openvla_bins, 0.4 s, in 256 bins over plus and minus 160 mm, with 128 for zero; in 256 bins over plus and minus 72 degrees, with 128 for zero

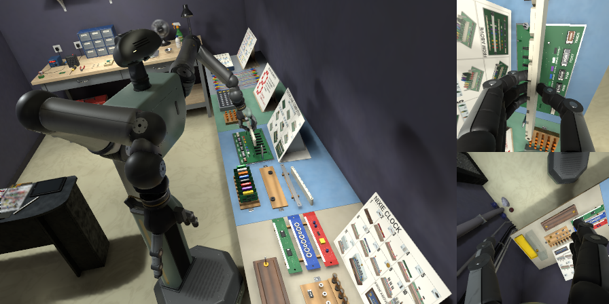R -131 219 753, 13 79 59, 34 -60 73, 126, tips 0 -75 145, 23 74 147, 0 74 147, -23 74 147. L 129 -141 1871, 38 73 57, -92 37 14, 8, tips 0 14 144, 23 -12 146, 0 -12 146, -23 -11 146. Base. Camera 1188, -13 -79 -59

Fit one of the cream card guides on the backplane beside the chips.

129 128 128 128 128 128 255 128 128 128 128 128 128 128 128 128 128 128 128 128 151 192 127 128 129 0 128 128 128 128 128 128 128 128 128 128 128 128 128 128 128
